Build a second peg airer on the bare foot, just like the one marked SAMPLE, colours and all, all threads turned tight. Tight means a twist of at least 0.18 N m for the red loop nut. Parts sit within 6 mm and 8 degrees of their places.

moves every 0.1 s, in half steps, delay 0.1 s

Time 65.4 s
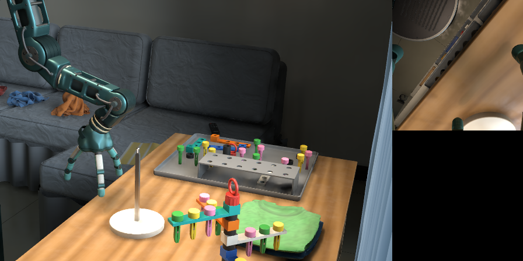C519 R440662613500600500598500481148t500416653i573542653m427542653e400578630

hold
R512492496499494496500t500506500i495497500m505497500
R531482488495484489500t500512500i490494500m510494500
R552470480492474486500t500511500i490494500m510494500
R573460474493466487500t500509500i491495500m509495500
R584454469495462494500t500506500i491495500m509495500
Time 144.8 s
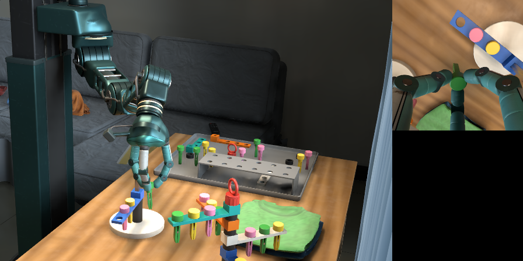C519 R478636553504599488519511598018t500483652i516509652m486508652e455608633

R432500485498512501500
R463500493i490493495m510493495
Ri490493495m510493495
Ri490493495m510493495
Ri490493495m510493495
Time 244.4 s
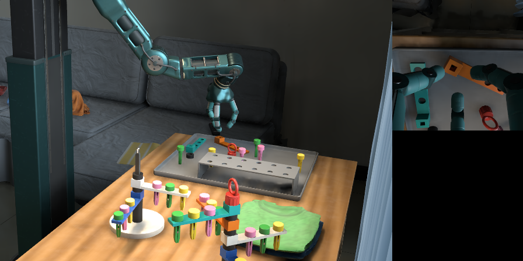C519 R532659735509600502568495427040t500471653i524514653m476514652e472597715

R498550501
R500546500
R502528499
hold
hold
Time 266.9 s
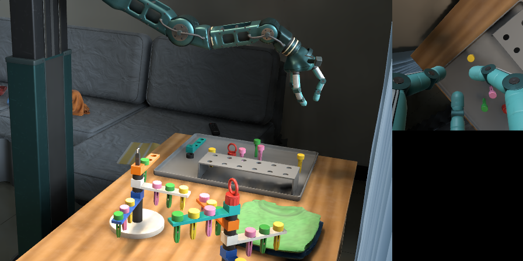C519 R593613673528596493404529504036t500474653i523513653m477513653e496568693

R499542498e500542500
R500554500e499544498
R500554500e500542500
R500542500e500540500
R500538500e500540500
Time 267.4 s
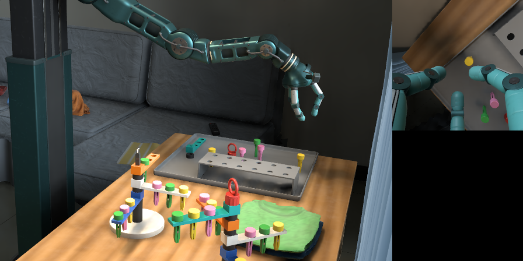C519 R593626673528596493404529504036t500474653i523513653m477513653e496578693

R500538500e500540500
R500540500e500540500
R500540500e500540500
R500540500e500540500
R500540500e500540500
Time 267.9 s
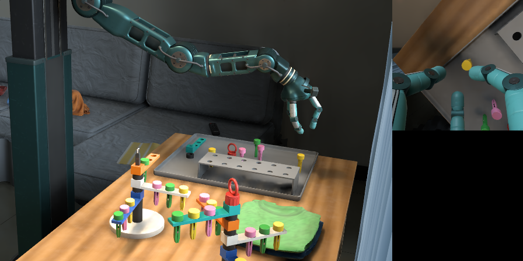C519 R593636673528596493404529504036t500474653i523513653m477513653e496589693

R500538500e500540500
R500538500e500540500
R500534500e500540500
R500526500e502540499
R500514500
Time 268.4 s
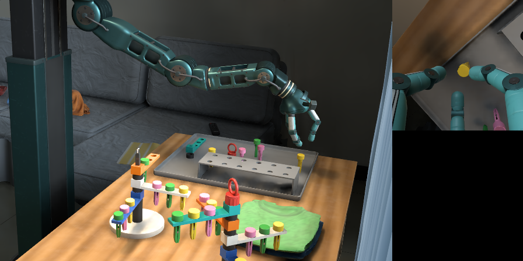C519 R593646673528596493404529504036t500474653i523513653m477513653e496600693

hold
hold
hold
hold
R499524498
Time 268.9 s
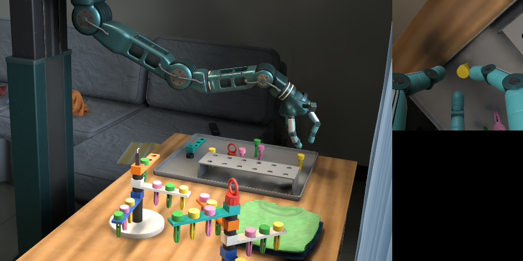C519 R593647673529596493404529504036t500474653i523513653m477513653e496603693

R500548497
R499558498
R500550500502500499500
R500530500
hold
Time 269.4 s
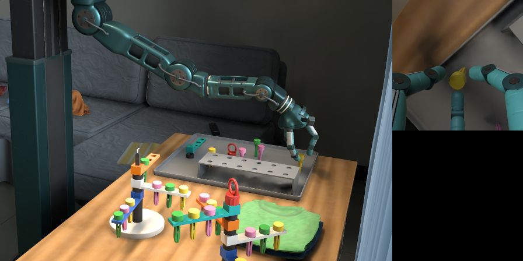C519 R593659673528596494404529504036t500474653i523513653m477513653e496603693

R500500500
hold
Rt500503500i497499500m503498500
Rt500505500i496497500m505497500
Rt500505500
Rt500505500i495497500m505497500
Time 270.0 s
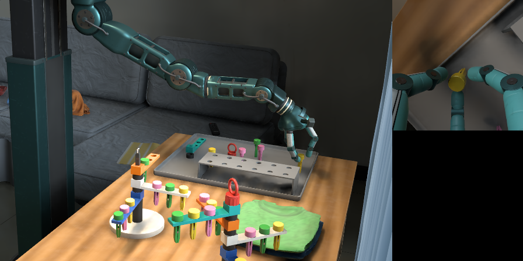C519 R593659673529596494404529504029t500477653i520512653m480511653e496602693

Rt500505500i495497500m505497500
Rt500505500i495497500m505497500
Rt500501500i499499500m501499500
Rt500504498i495497497m505497497
Rt500507496i491495494m509495494
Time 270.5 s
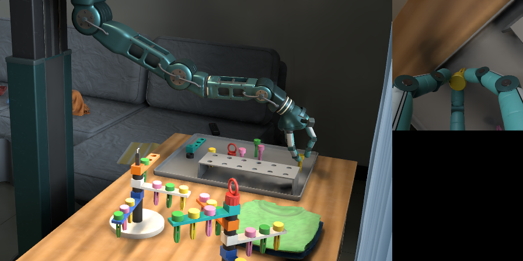C519 R593659673529596494404529504021t500481653i517510653m484509653e496602693

Rt500509495i488493493m512493493
Rt500508496i489494494
hold
hold
R500486500
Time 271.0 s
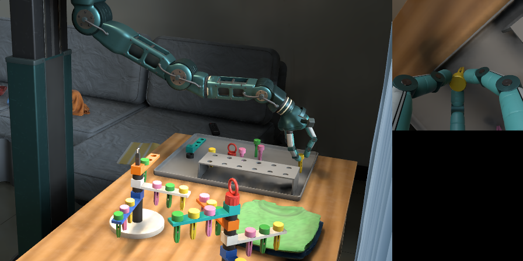C519 R593659673529596494404529504019t500483652i516509652m485509652e496602693

R500474500
R500478500
hold
hold
hold
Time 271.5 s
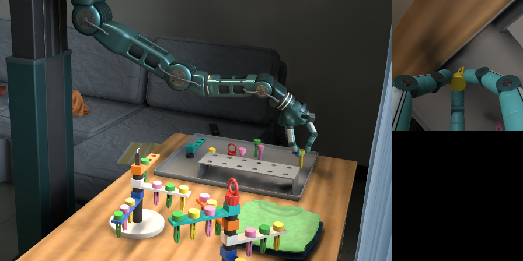C519 R593655673529596494404529504019t500483652i516509652m485509652e495603693

R500496500
R500482500e500482500
R500466500e500464500
R500450500e500454500
R498448501e500456500
R500450500e500456500
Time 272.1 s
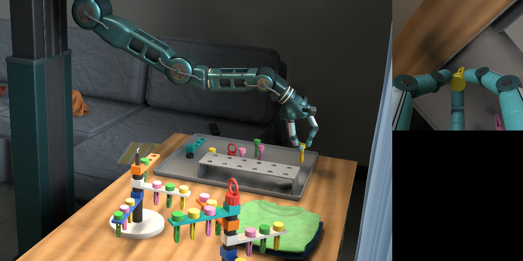C519 R593649673529596494404529504019t500483652i516509652m485509652e495597693

R500462500e500458500
R500478500e500466500
hold
hold
hold
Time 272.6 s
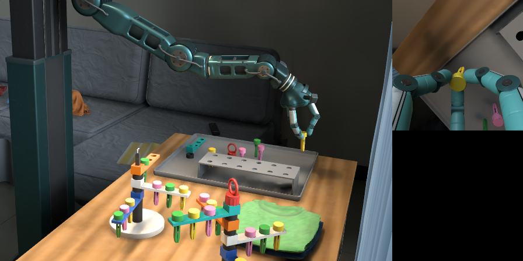C519 R593640673529596494404529504019t500483652i516509652m485509652e495588693

hold
hold
R484494475500504500500
R468490449500508503500
R452488424500510503500
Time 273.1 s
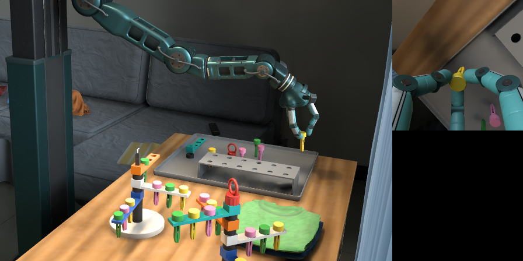C519 R591640669528596493404529505019t500483652i516509652m485509652e495589692

R445486414501512502500
R435486411502514503500
R433484415501516504500
R430484417501516504500
R429484418501514504500
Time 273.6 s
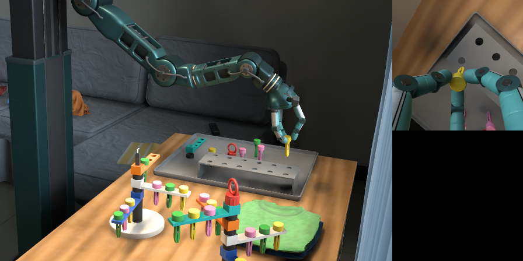C519 R575636647525596491405526518018t500483652i516509652m485509652e486598683

R424484419501514504500
R419484423501516504500
R417484427501516504500
R418484431501516504500
R416484435501514504500
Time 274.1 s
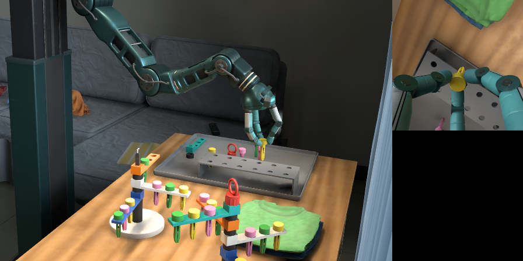C519 R553631626521597488408523531018t500483652i516509652m485509652e476604674

R410484437502516503500
R408484441502516503500
R406482445502516503500
R404482449502516503500
R402482453502516503500
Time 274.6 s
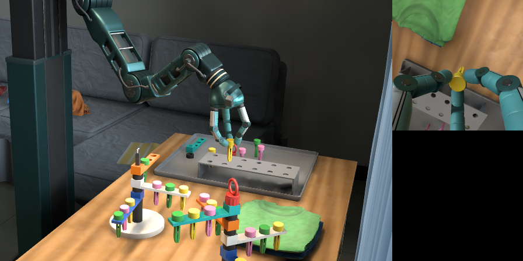C519 R529627610517598487413521544018t500483652i516509652m485509652e465608667

R399482457501516504500
R400482461504516505500
R398482465504518505500
R394480470502518503500
R394482476502518503500
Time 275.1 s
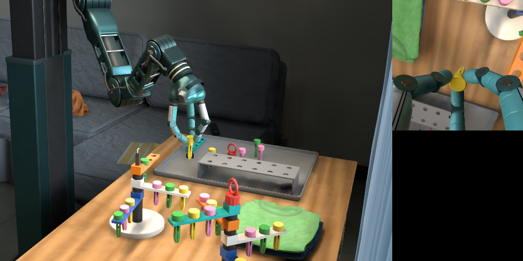C519 R501622600512598487420518558018t500483652i516509652m485509652e454610661

R397482481504516502500
R411484486504514502500t500507497i489494495m511495495
R430488492502512503500m511495495
R462494495i489494495m511495495
Rm511495494
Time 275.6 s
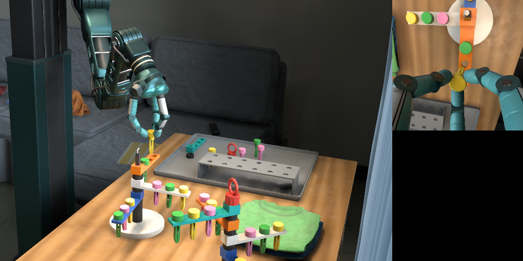C519 R478618596509599488428515568019t500483652i516509652m485509652e444611657

R500498500m512495494
Rm512495494
R500500500m511495494
R501508502492500499500m511495494
R500516503486500498500m511495494
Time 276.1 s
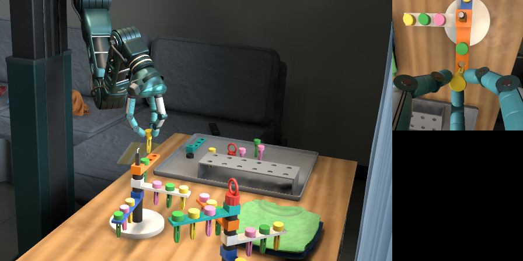C519 R478618595509599487428515568018t500483652i516509652m485509652e443611657

R500522503489500498500m511495495
R501528502m511495495
R501536502m511495495
R500542500m511495494
R500546500m512495494
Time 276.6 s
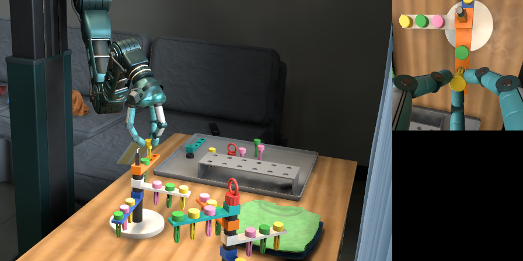C519 R478626596510598481428520567019t500483652i516509652m485509652e441617663

R500546500m512495494
R500528500m511495495
R500510500m511495495
Rm511495495
Rm512495494
Rt500505498i491496496m509496496
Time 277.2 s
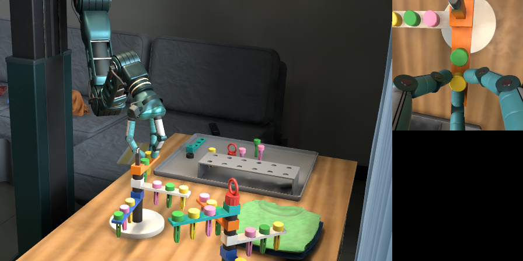C519 R478633596510598481428520567019t500483652i516509652m485509652e439620667

R500502500t500502499i497498499m503499499
Rt500499500i501500500m499500500
Rt500499500i501501500m499501500
Rt500498500i502501500m498501500
R500496500t500498500
R501488502t500494500i505503500m495503500
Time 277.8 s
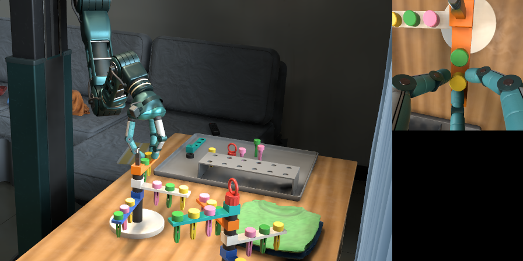C519 R478633596510598481428520567023t500480652i518510652m483510652e439620667

R501468502t500494500m494503500
R505452504
R537464520503492500500t500498500i502501500
R573490539504482502500
R590510553505476504500
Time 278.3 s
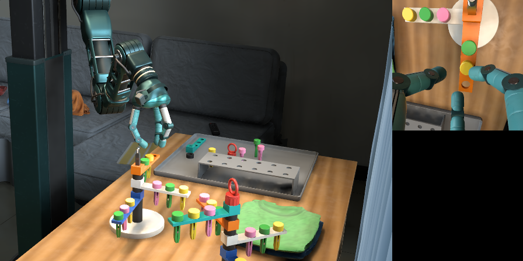C519 R483626599511598482426520564036t500474652i523513653m477513652e442617664

R592518559505474504500t500499500
R590522563505474504500
R588524567505476504500
R583524571505476504500
R581524575505476504500
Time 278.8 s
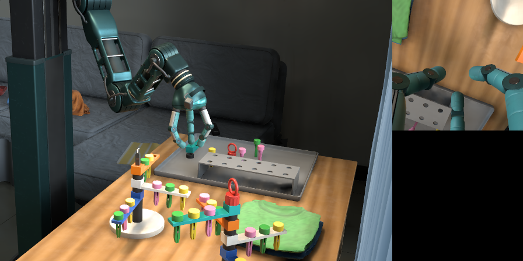C519 R507631615510599489412514546037t500473652i523513653m477513652e453617670

R577522580505476504500
R573522583504476502500
R569522586504474502500
R565522589504474505500
R561522591504476505500
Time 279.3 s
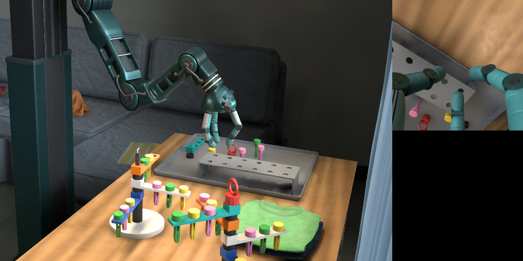C519 R527637637508600495404509525037t500473652i523513653m477513652e461617678

R558524594504476505500
R553524597504474505500
R547522599504474505500
R543520600502476503500
R537520599502478503500
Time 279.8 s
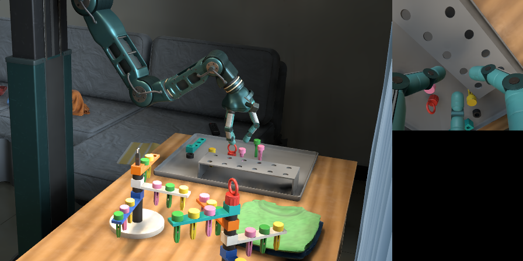C519 R541644663503600499400503502037t500473652i523513653m477513652e468617688

R529520588501480504500
R522516568502484503500
R513508538501490502500
hold
hold
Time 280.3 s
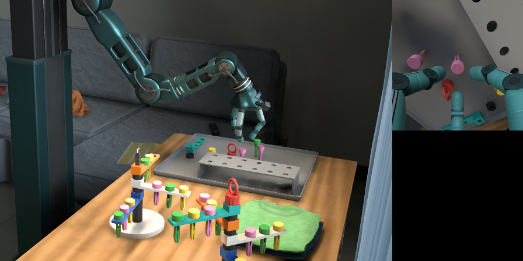C519 R547647681500600499401500488037t500473652i523513653m477513652e472616696

hold
R499522498
R500544500
R500554500
R500548500
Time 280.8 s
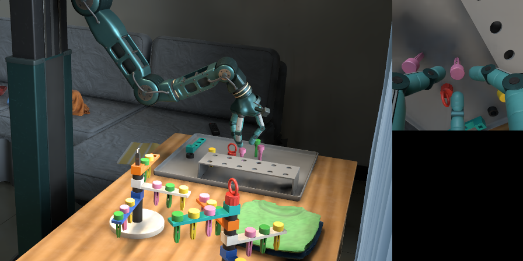C519 R547653680500600500401500488037t500473652i523513653m477513652e470617696

R500530500
R500510500
hold
hold
Rt500502500i497499500m502499500
Rt500504500i496497500m504497500
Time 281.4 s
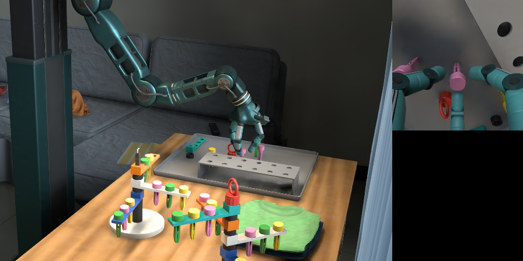C519 R547659681500600500401500488037t500473652i523513653m477513652e469619697

hold
Rt500504500i495497500m504497500
Rt500504500i495497500m504497500
Rt500504500m504497500
Rt500504501i495497500m505497500
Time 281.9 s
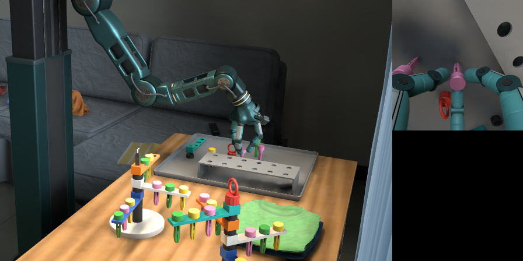C519 R547659680500600500401500488023t500479652i516509653m483510653e469619697

Rt500504501i495497500m502499500
Rt500502499i496498498m504498498
Rt500505496i492496495m508495495
Rt500507496i490495494m511494494
Rt500505497i493496496m508496496
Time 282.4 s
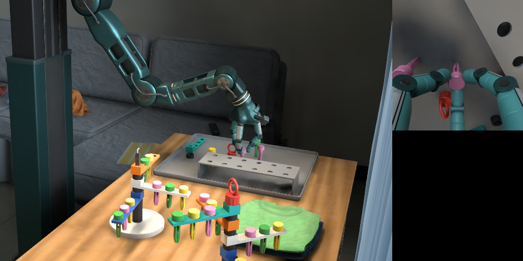C519 R547659680500600500401500488019t500481652i514508652m485509652e469619697

hold
hold
R500472500
R498444494500502500500
R490430465500508500500t500506498i492495496m508495496
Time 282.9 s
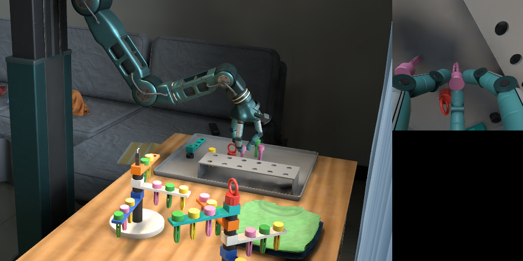C519 R547655680500600500401500488018t500481652i514508652m485509652e469618697

R477434438500514500500
R469440419501520502500
R464444413501522502500i491495495m509494495
R458448412500522500500t500507497i490494495m510494495
R454452412500522500500
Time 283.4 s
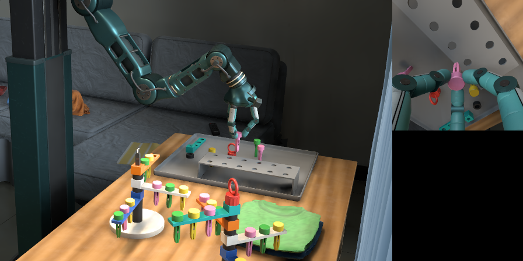C519 R540639662500600500400500504018t500481652i514508652m485509652e471615689

R451454415498522501500m510494495
R446456416500522503500
R440460417501522502500m510493495
R436466418500524500500
R432468420498524501500
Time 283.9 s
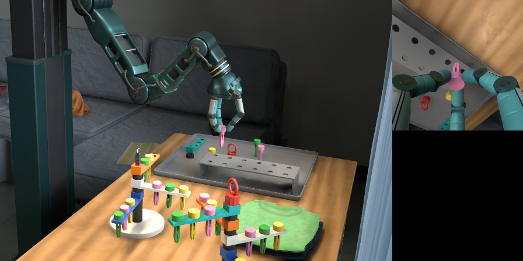C519 R525627640500600501403500525018t500481652i514508652m485509652e468611676

R429470423498524501500
R426474425498524501500
R421480429501524502500
R416482432501526502500
R413486435498526501500
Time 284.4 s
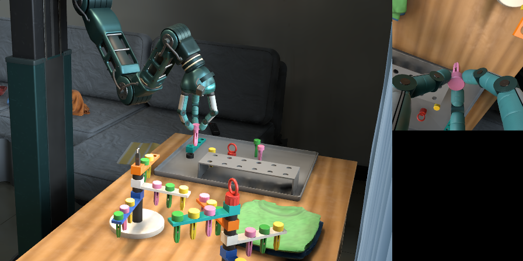C519 R505620620500600500411500546018t500481652i514508652m485509652e461609665

R412490440498526501500
R411492446500524500500
R421494456500520500500
R438498469498516501500
R465500483500510503500t500508497i491494495m510493495
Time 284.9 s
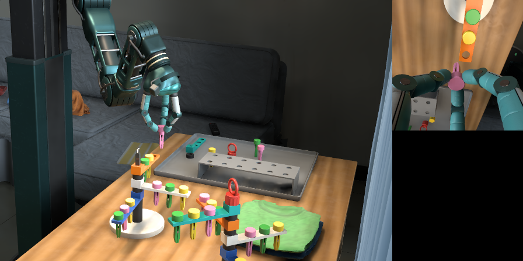C519 R483618605501600500423500564018t500481652i514508652m485509652e450609657

Ri491494495m510493495
R500500500i491494495m510493495
Ri491493495m510493495
R500502500i491493495m510493495
R498508501499500498500i491493495m510493495
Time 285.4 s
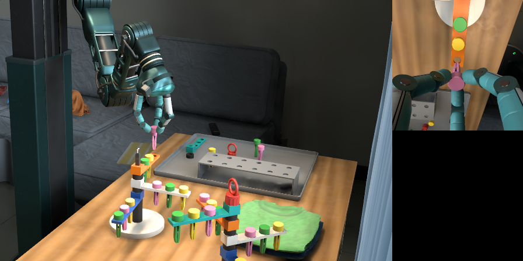C519 R480618604499600500425500566018t500482652i514508652m485509652e448609656

R496516501i491493495m510493495
R497524500500500497500i491493495m510493495
R500530500i491493495m510493495
R500538500i491493495m510493495
R500544500i491493495m510493495
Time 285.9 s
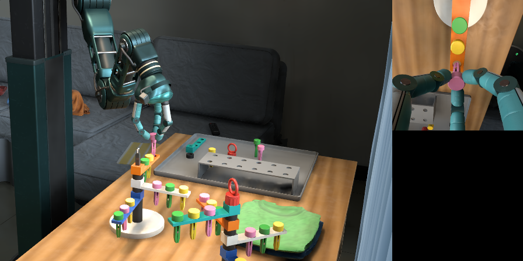C519 R479624604501600500425501566018t500482652i514508652m485509652e446612658

R501550502i491493495m510493495
R501548502i491493495m510493495
R500532500i491493495m510492494
Ri491493495m510492494
Ri491493495m510492494
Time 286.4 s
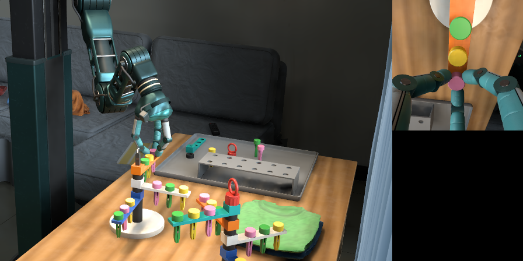C519 R480634604501600500425501566018t500482652i514508652m485509652e444616663

Ri491493495m509493495
Rt500506497i493495496m507494496
R501500502t500502499i498498499m502498499
R500502500t500499500i501500500m499500500
R500502500t500499500i501501500
Rt500498500i502501500m499501500
R500496500t500498500i502501500m498501500
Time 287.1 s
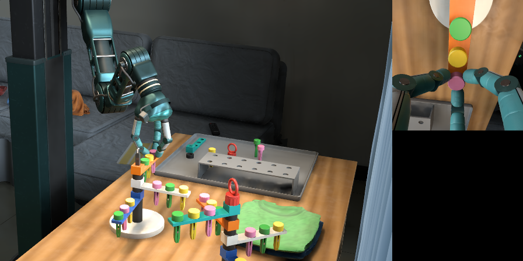C519 R480635604501600500425501566021t500480652i515509652m484509653e443616664

R500488500t500494500i507504500m494503500
R500466500t500493500i509505500m492504500
R505452506500498500500i507504500
R527468534500490500500
R551494564500482500500
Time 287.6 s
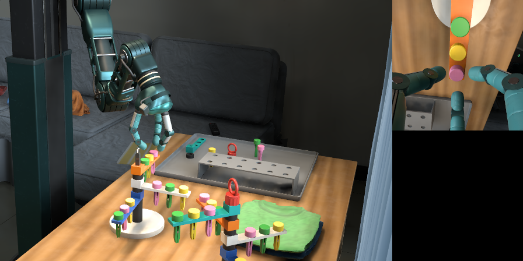C519 R480628604501600500425501566037t500473652i523513652m477513653e445614661

R564516585501476502500
R566524591501474502500
R558528594500474500500
R552530596500474500500
R546530598500474500500
